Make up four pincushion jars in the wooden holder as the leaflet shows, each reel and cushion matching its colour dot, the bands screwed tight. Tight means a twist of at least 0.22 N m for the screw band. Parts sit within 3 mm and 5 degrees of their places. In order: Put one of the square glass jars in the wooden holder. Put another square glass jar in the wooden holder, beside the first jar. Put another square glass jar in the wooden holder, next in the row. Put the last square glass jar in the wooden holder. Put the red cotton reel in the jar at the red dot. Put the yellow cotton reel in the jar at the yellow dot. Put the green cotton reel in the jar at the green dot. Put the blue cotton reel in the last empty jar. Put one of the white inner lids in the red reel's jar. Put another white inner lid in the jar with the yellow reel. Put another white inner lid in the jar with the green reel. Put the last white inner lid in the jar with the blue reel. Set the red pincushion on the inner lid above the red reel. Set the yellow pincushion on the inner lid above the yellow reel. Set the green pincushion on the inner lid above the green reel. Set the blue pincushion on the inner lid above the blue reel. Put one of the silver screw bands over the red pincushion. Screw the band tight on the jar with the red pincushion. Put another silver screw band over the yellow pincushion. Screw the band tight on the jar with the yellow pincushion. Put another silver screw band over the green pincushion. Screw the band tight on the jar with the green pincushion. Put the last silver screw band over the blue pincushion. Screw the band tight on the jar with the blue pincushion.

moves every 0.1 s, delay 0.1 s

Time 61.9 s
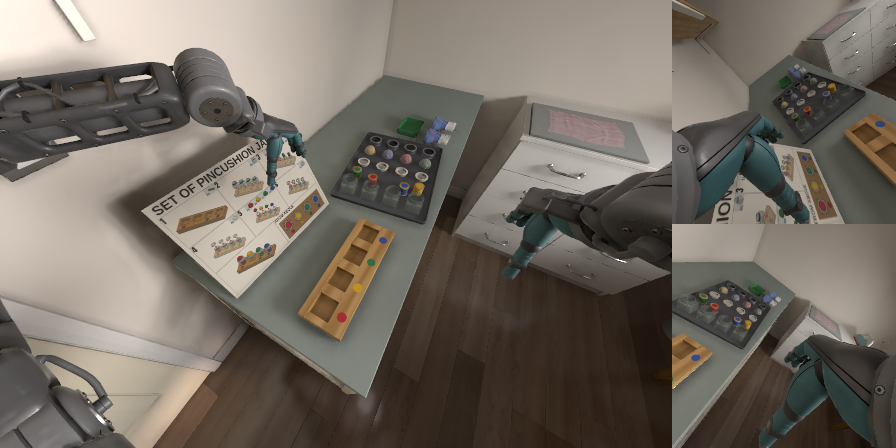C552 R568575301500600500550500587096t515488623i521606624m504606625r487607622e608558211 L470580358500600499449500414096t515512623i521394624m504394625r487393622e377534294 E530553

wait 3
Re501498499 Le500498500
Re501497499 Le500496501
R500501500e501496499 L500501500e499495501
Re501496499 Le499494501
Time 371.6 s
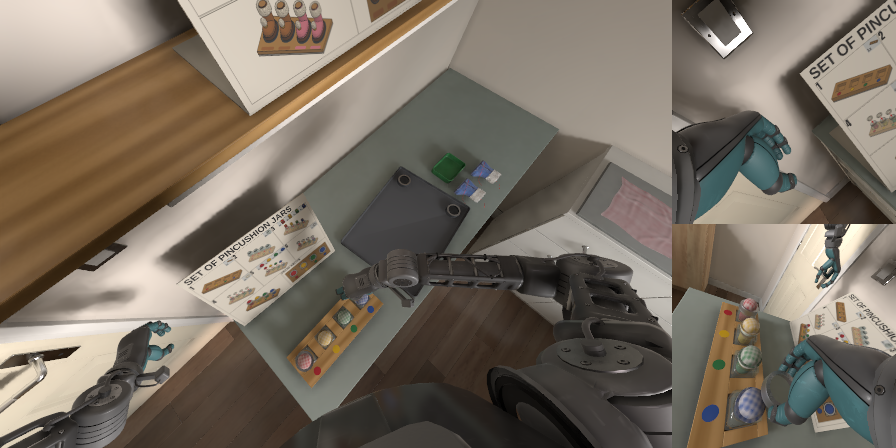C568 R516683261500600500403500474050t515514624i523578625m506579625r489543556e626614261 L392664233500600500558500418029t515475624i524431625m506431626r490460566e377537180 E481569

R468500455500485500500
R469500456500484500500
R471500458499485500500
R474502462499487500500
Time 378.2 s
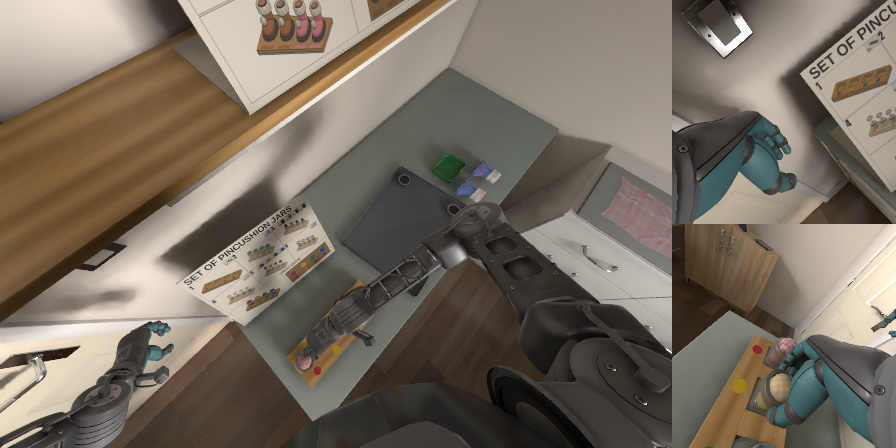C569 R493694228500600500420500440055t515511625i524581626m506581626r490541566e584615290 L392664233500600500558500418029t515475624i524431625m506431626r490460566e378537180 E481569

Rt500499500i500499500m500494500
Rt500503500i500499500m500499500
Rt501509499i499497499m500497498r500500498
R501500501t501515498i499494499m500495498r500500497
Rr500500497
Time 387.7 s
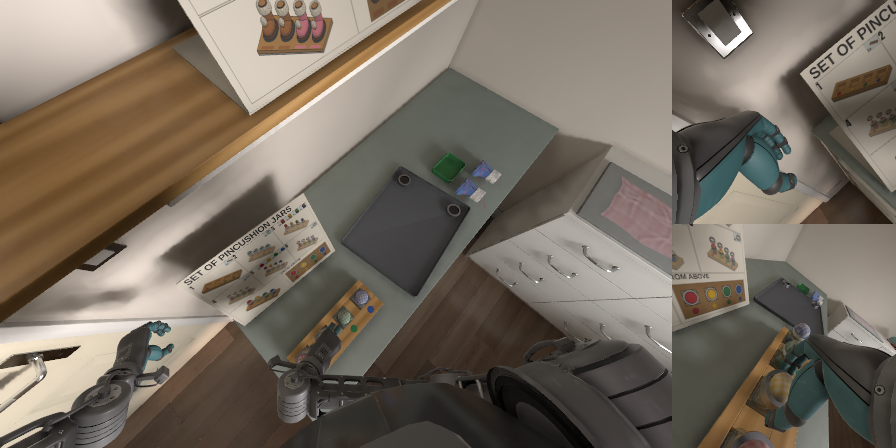C569 R494696228500600500568500573066t516506624i524586625m506587625r490542559e568643204 L392664233500600500558500418029t515475624i524431625m506431626r490460566e378537180 E481569

Rr500499505
Rt499501500r500499504e500501504
hold
hold
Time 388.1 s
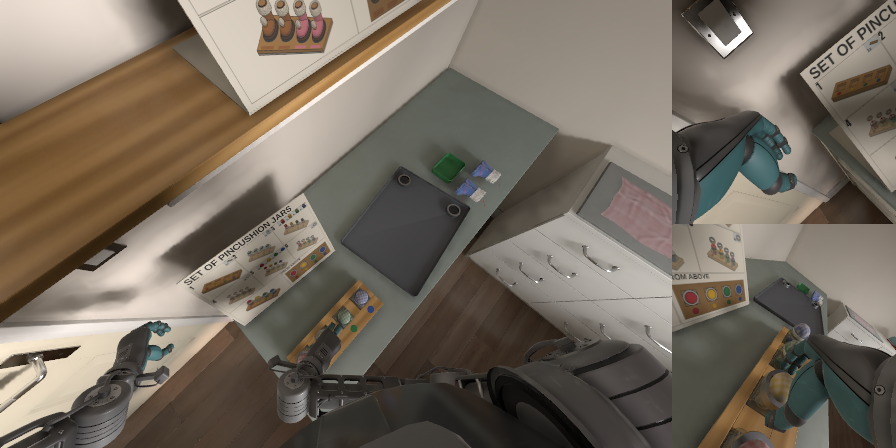C569 R494696228500600500568500573066t515506624i524587625m506587625r490541565e567643205 L392664233500600500558500418029t515475624i524431625m506431626r490460566e378537180 E481569

hold
hold
R500500500500493500500e505500498
R499500500500480500500e515498493
R499500500500466500500e528499500
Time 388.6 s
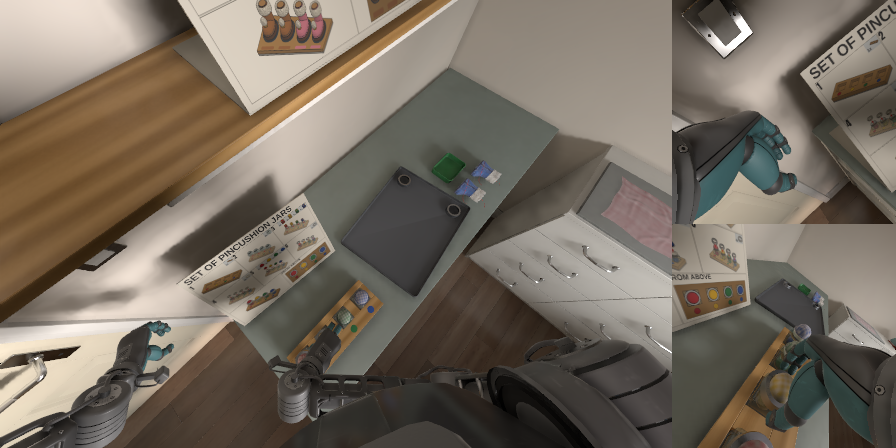C568 R494696229500600500565500576065t515507624i524587625m506587625r490540566e568643205 L392664233500600500558500418029t515475624i524431625m506431626r490460566e378537180 E481569

R499499500500454500500
R499499501500448500500
R499500501500446500500
R499500500500445500500e541497553
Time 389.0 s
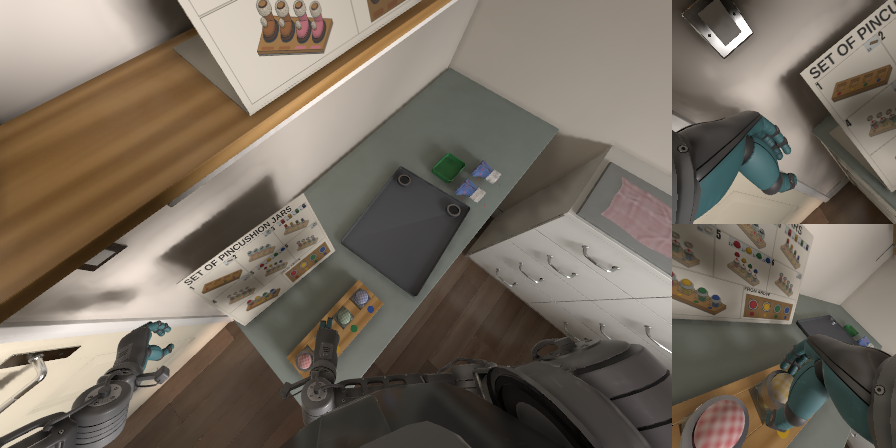C569 R494695229500600500507500600065t515507624i524587625m506587625r490540566e583644211 L392664233500600500558500418029t515475624i524431625m506431626r490460566e378537180 E481569

R500500500500445500500
R500500500499446500500e531488561
R500500499499446500500
R500500501499446500500e514480567
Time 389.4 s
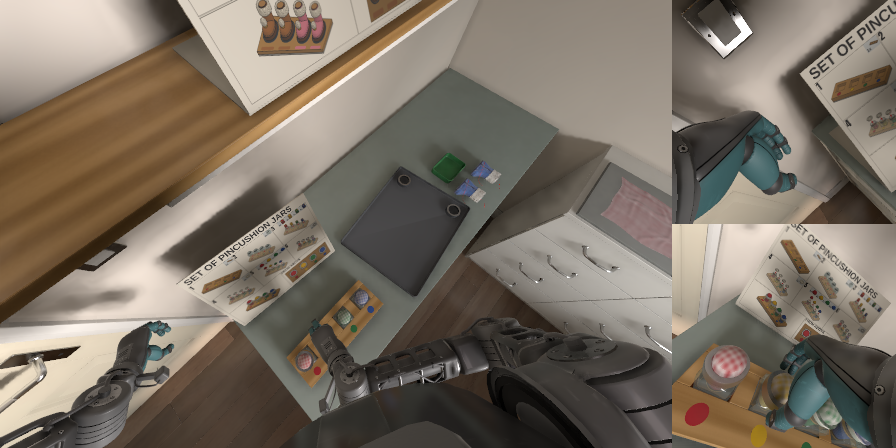C568 R493695228501600501432500573065t515507624i524587625m506587625r490540566e599641235 L392664233500600500558500418029t515475624i524431625m506431626r490460566e378537180 E481569

R501500501499446500500
R501500502498447500500
R500499501498449500500e478468571
R499499502499454500500t500506500i500494500m500495500
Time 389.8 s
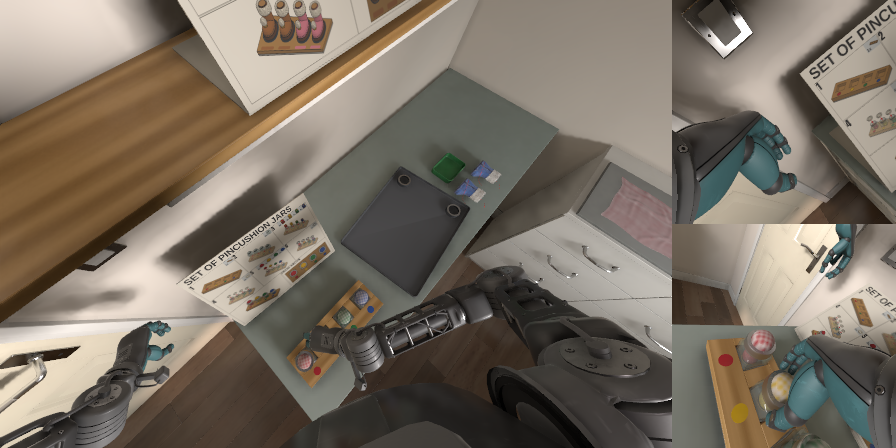C568 R493696228500600501400500501065t515507624i524587625m506587625r490540566e601632263 L392664233500600500558500418029t515475624i524431625m506431626r490460566e378537180 E481569

R499500502499463500500
R501500501498475499500t500505500i500494500m500495500
Rt500504500i500495500m500495500
R500500501499497499500t500504500i500495500m500495500
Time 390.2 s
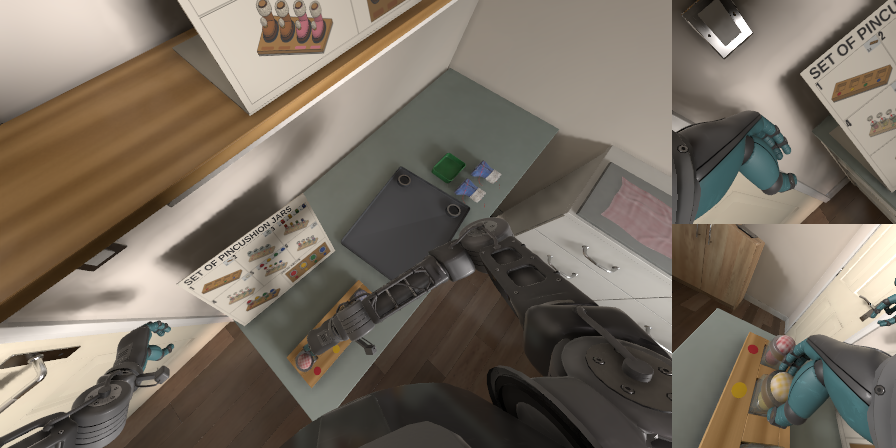C568 R494695228499600501415500448055t515512624i524581625m506582625r490540566e589620285 L392664233500600500558500418029t515475624i524431625m506431626r490460566e378537180 E481569

Rt500499500i499500500m500495500
R499500500500506500500t501503500i499499500m500499499
R499501500500519500500t501509500i499497500m500498499r500500499
R500501499500532500500t500515499i500494500m500496499r500500497
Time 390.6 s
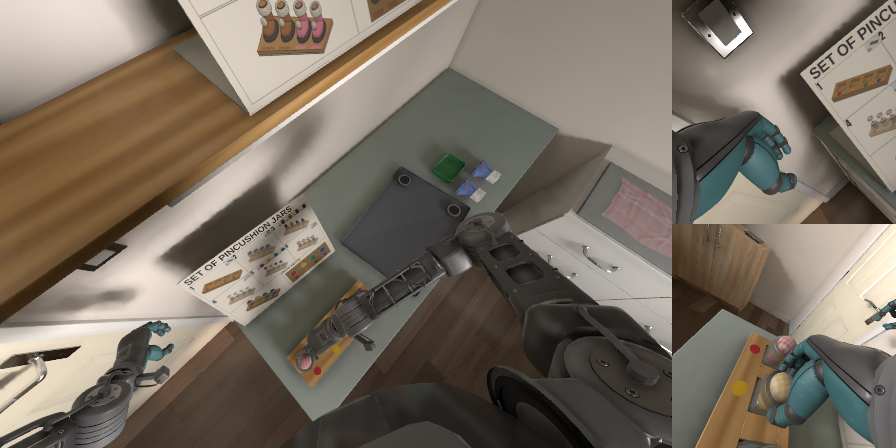C568 R493695228500600500414500448053t515511624i523580625m506579626r490540566e588620285 L392664233500600500558500418029t515475624i524431625m506431626r490460566e378537180 E481569

R500500500500542500500m500495499
R499500500501548501500t501514498i500493499m500493499r500500497e527530436
R499501500501552501500t502514498r500500497
R499501500501554501500i499493499e504526430
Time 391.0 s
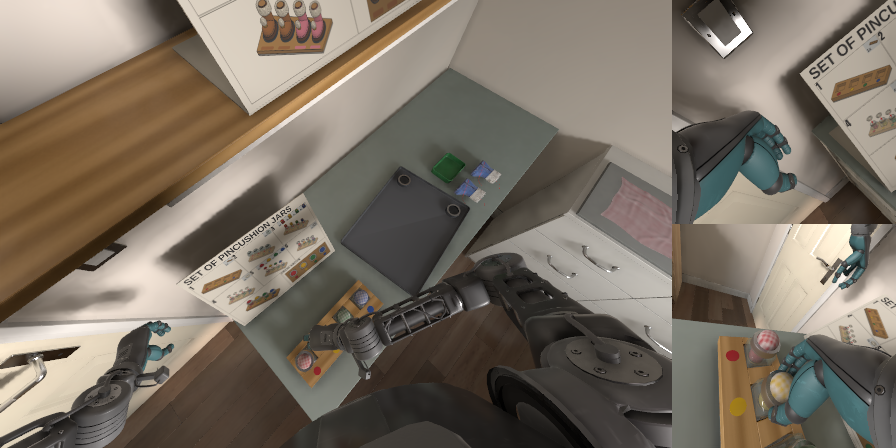C568 R493695228500600499400500504050t514514624i524579626m506579625r490540562e601632263 L392664233500600500558500418029t515475624i524431625m506431626r490460566e378537180 E481569

R499501500501555500500m500494499r500500497
R499500500501555500500e482518435
R499500500501554500500t503514498r500501497
R499501500501550500500
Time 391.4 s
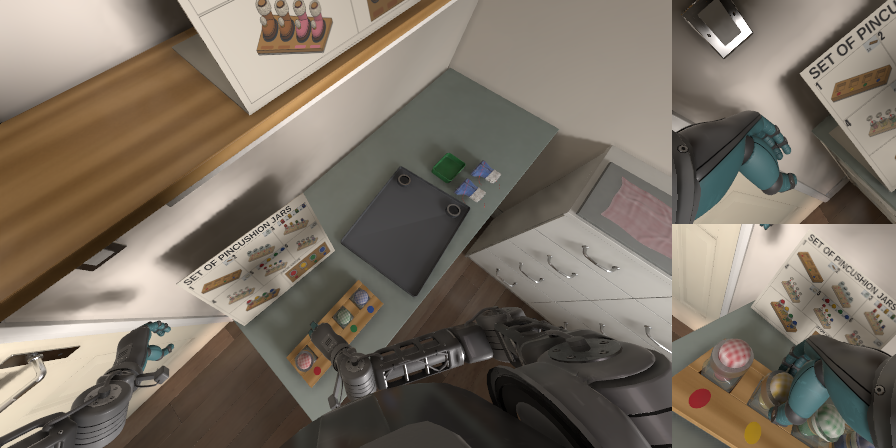C569 R493695229500600499434501575050t514513624i524578625m506578625r490541559e599641234 L392664233500600500558500418029t515475624i524431625m506431626r490460566e378537180 E481569

R500500500501541500500e471506459
R500500500501529500500t502510499i499496499m500496499
R499500500501515500500t500502500i500499500m500499500
Rt499498500i500501500m500502500r500500501
